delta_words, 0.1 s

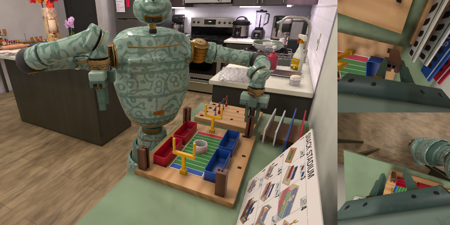R -219 294 725, 1 100 0, -6 0 100, 46. L 363 453 920, -1 100 0, 89 1 -46, 30. Base. Camera 566, 0 41 91, 100 0 0

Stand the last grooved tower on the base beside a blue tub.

R right 1 near 1 tipaway 0 L down 12 tipaway 0 close 29 B500500500
